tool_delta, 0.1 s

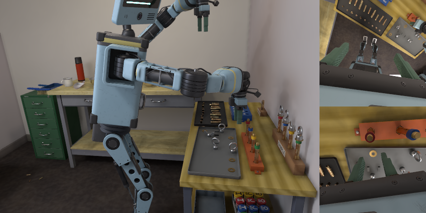R 360 452 1092, 0 100 0, -3 0 -100, 40. L 239 22 1393, 1 100 0, 10 0 -99, 110. Base. Camera 558, -2 31 95, 100 6 0

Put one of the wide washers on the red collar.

R480496523500500518500 L500500500 B500500500
